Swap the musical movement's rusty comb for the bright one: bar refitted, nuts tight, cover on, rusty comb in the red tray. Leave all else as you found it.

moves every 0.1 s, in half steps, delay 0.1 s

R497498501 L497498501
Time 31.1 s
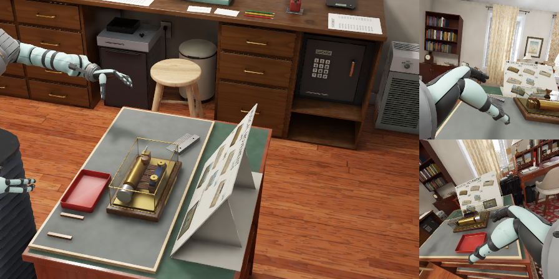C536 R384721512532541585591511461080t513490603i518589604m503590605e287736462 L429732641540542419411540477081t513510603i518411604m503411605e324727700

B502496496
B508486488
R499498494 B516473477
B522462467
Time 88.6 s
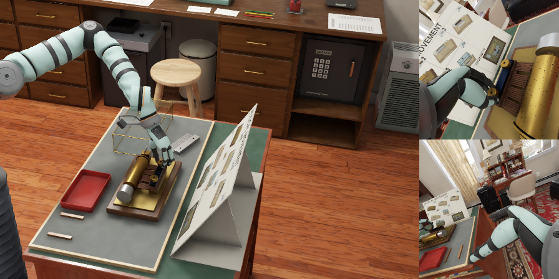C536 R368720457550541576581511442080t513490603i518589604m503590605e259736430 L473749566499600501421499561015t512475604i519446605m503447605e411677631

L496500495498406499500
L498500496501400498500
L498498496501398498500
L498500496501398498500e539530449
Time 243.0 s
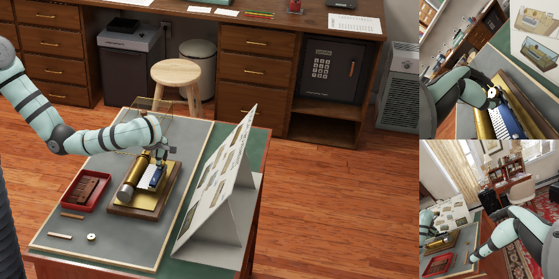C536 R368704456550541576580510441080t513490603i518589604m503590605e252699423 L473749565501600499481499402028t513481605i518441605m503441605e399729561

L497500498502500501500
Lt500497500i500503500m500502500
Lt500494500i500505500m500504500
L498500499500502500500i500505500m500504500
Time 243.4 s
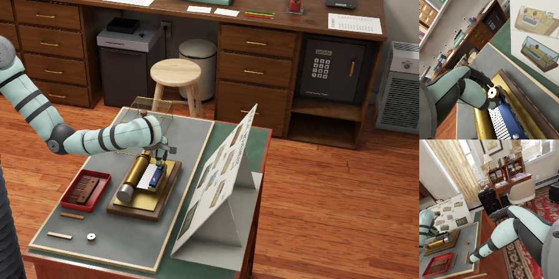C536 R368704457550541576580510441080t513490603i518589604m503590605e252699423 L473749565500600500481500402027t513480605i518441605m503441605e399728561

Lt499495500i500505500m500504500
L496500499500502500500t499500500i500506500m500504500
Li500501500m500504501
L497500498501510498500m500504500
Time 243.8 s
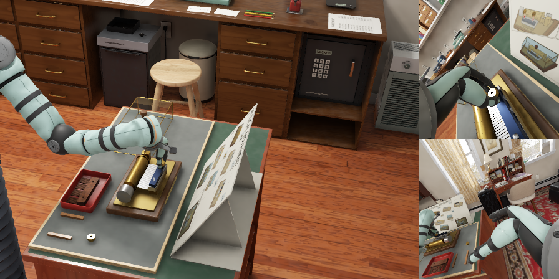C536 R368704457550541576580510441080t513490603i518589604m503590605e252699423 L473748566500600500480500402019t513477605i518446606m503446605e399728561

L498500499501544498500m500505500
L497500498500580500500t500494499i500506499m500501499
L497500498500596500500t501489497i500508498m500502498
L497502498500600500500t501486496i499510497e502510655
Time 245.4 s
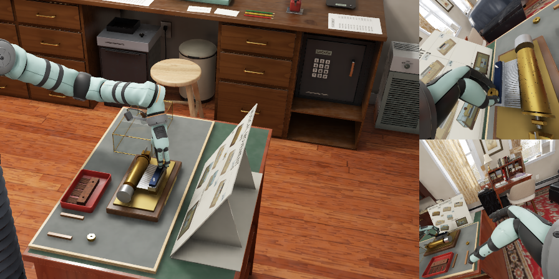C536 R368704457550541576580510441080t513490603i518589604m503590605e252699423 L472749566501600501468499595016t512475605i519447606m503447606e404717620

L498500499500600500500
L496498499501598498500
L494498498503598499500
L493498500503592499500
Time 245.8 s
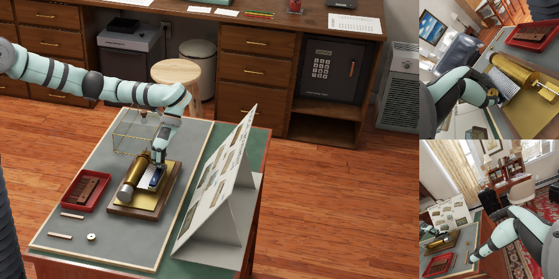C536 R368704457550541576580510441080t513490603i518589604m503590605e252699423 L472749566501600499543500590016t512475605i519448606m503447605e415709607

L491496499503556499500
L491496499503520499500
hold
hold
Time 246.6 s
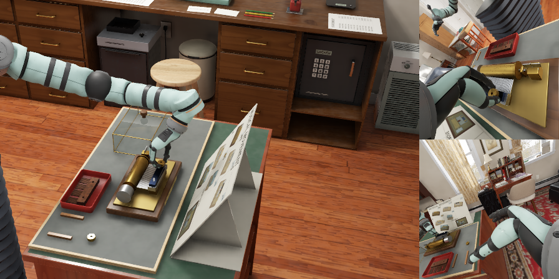C536 R368704457550541576580510441080t513490603i518589604m503590605e252699423 L473749566500600500575500566016t513476605i518448606m503447605e421702596

L497496501498392499500t501501500i500498500m500497500
L497498501498388499500t501501500i500497500m500497500
L496498499498388499500t501505500i500494500m500494500
L497500498498388499500t500503500e442534557
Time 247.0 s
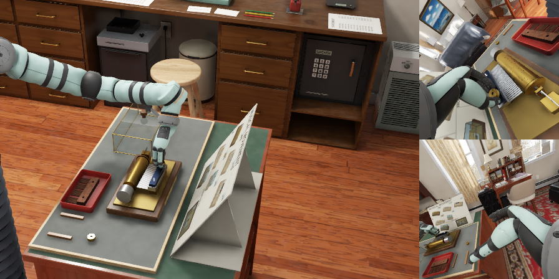C536 R368704457550541576580510441080t513490603i518589604m503590605e252699423 L472748566500600501510499600021t513479605i519445606m503445605e410712614

L498502499498390499500i499497500
L499502497498388499500m500499500e461528526
L498502496498388499500t500499500
L498502496500388500500e485534480
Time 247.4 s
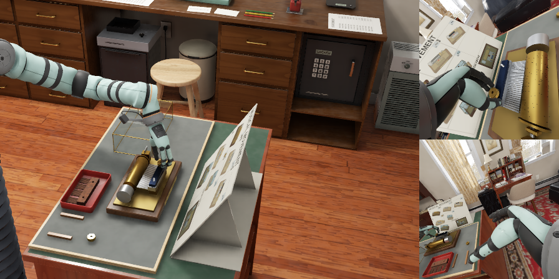C536 R368704457550541576580510441080t513490603i518589604m503590605e252699423 L472748566500600500432500573028t513482605i518441606m503440605e400718624

L499500494500390500500
L499500494500388500500
L499500494501388498500e503546403
L499500494501388498500
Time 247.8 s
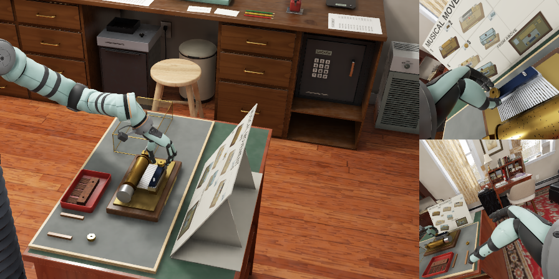C536 R368704457550541576580510441080t513490603i518589604m503590605e252699423 L473748566500600499400500508028t513481605i518441606m503441605e399726614

L498502496502386501500
L498504496502388501500
L496506495504388501500
L495506497504396501500e515460373
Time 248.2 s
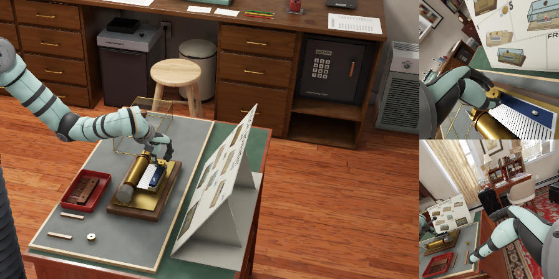C536 R368704457550541576580510441080t513490603i518589604m503590605e252699423 L473748566500600497437498423028t513481605i518441606m503441605e398734581

L493504493504438501500
L493502493504480501500
hold
hold
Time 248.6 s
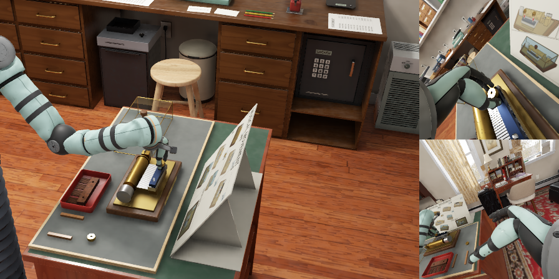C536 R368704456550541576580510441080t513490603i518589604m503590605e252699423 L473749565500600499481499402028t513481605i518441606m503441605e399728561

Lt500495499i500504499m500503500
Lt500493499i500506499m500505500
L497500498500502500500i500506500
L497500498500504500500t500498500m500505500
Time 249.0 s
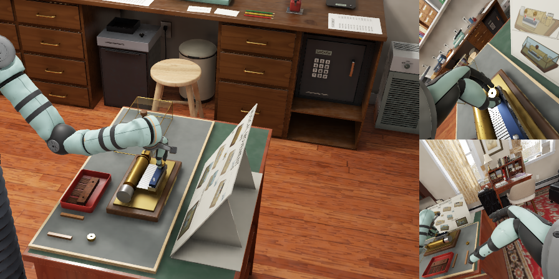C536 R368704457550541576580510441080t513490603i518589604m503590605e252699423 L473748566500600500481500402022t513478604i518444605m503443605e399728561

Lt500502500i500498500m500505500
L496500499500508500500m500505500
L497500501501544498500t500497499i500503499m500500499
L497500498501580498500t500492499i500507499m500501499
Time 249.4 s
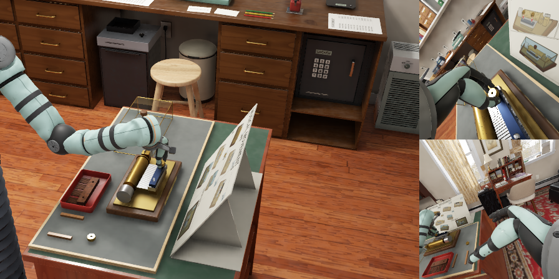C536 R368704457550541576580510441080t513490603i518589604m503590605e252699423 L473748566500600500477500403020t513478605i518444605m503448606e398729562

L495500497500596500500t500491498i500508499
L497502498500602500500t500491498m500503499e503510656
L496502499500602500500t499491498i499507498
L494500498501600503500t499490497i499507498m500504498
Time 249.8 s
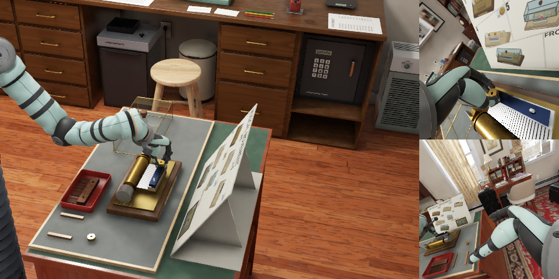C536 R368704457550541576580510441080t513490603i518589604m503590605e252699423 L473748565501600500421501438017t514476604i518447605m503447605e396736586

L496500499501600503500t499489497i499508498e503456642
L496500499499602502500t498489497
L494500501497600501500i500508497m501504499
L494500501497600501500t498490497
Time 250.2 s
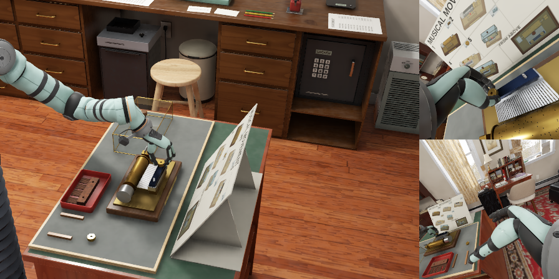C536 R368704457550541576580510441080t513490603i518589604m503590605e252699423 L473749565500600501400500501016t515475604i518447605m503447605e397728613

L497500501500600500500e507462543
L497500501500600500500
L499500502499600502500e528474495
L499500502499600502500
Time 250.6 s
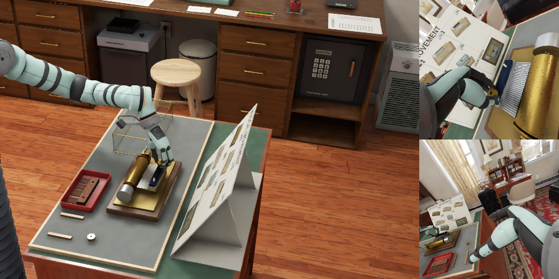C536 R368704457550541576580510441080t513490603i518589604m503590605e252699423 L472749565501600501435499576015t513475604i518448605m503446605e400720623

L498500499499600502500
L500498500500600500500
L498498499500600500500
L498498499500600500500
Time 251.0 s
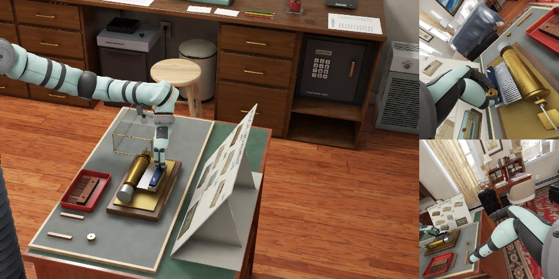C536 R368704457550541576580510441080t513490603i518589604m503590605e252699423 L472749566500600501497499600015t513475604i518448605m503446605e409713615

L497498498500600500500
L494496498500592500500
L494496498502556501500
L492496497503520499500
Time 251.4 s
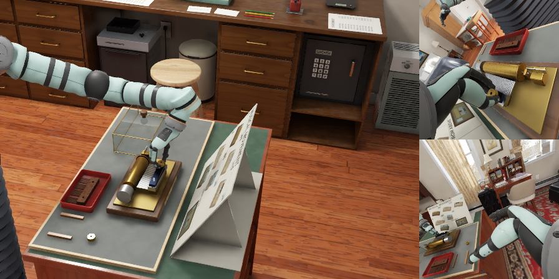C536 R368704457550541576580510441080t513490603i518589604m503590605e252699423 L472749566500600499571500570015t513475604i518448605m503447605e420703598

L492494497501504498500
hold
hold
L492496497501498498500t499492498i499505499m500503499
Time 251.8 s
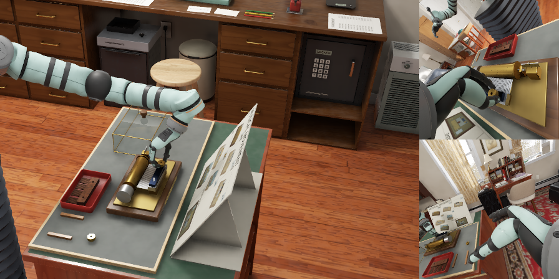C536 R368704457550541576580510441080t513490603i518589604m503590605e252699423 L472749566500600499578500563016t514476604i518448605m504447605e421702595

L492496497501488498500t500497500i500502500m500501500
L495494497500450500500t500501500i500499500m500499500
L497494498500410500500t500501500m500498500e465540570
L498496499500392500500t500501500i500498500m500498500
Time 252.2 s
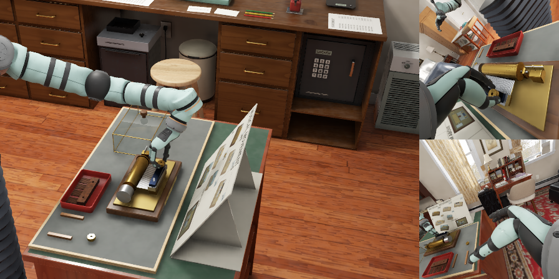C536 R368704456550541576580510441080t513490603i518589604m503590605e252699423 L472748566500600500566500575018t514478605i519448605m503447605e419704600

L497498501498388499500t500501500i500497500m500497500
L497500501498388499500t500502500i500496500m500496500e439542572
L498500499498388499500m500496500
L498500496498388499500i500497500e449530543
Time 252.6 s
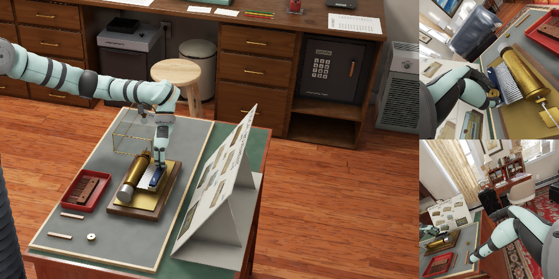C536 R368704457550541576580510441080t513490603i518589604m503590605e252699423 L472748566500600501488499599022t513479605i519445605m503444605e407714618

L498500496498390499500i499498500
L498502496498390499500e471528504
L498502496498388499500i499499500
L499502497500388500500e494540455
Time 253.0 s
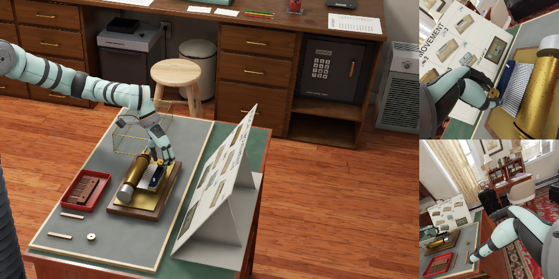C536 R368704457550541576580510441080t513490603i518589604m503590605e252699423 L472748566500600500418500557027t513480605i518442605m503441605e399719624

L501502496500388500500
L499500494501386498500t499500500
L499500494503388499500
L498502496502388501500
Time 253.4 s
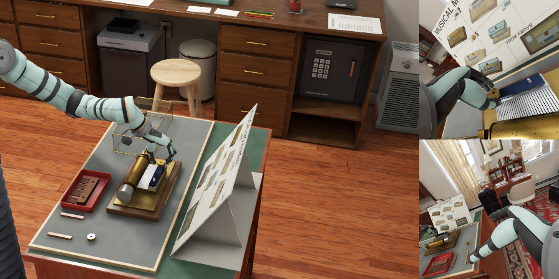C536 R368704457550541576580510441080t513490603i518589604m503590605e252699423 L473748566500600499403500476027t513481605i517441605m503441605e399729607

L498504496502388501500
L497504498503388499500
L495506497504396501500e513462366
L493506493506436502500
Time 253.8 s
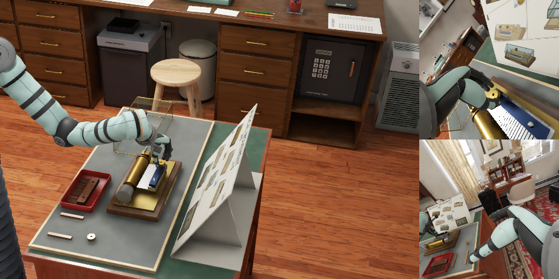C536 R368704457550541576580510441080t513490603i518589604m503590605e252699423 L473748566501600497454498411028t512481605i517441605m503441605e399732574

Lt501499500
L495500497503496499500
hold
hold
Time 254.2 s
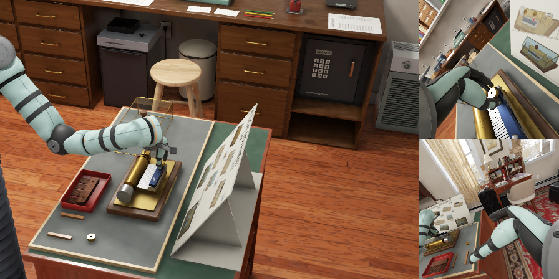C536 R368704456550541576580510441080t513490603i518589604m503590605e252699423 L473749566501600500481500402027t513481605i517441605m503441605e399728561

L495500497500502500500t500496500i500502500m500503500
L497500498t500494500i500504500m500505500
L497500501500502500500i500504500m500505500
Lt500495500i500504500m500506500
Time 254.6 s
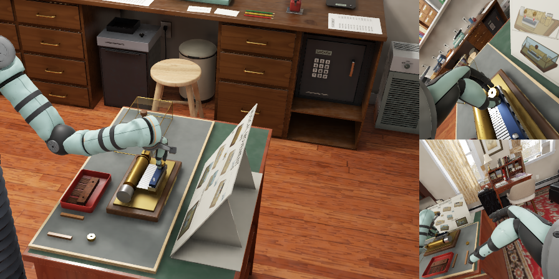C536 R368704456550541576580510441080t513490603i518589604m503590605e252699423 L473748565501600500481500402023t513478605i517443605m503443605e399728561

L496500499500504500500t500499499i500504500m500506499
L497500498500510500500i500504500
L498500499501542498500t500494498i500501499m500501499
L497500498501580498500t500489498i500503499m500502499
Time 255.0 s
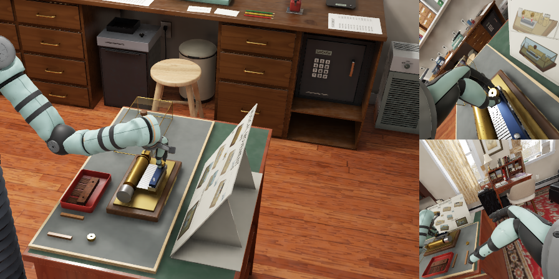C536 R368704457550541576580510441080t513490603i518589604m503590605e252699423 L473748566501600500477500403018t513478605i518446606m503448606e398729562

L495500497502598501500t500484496i500505498m500503498e497528645
L496500499502602501500t500485496i500506498
L496502499499602502500i500507498m501505498
L496502499499600502500
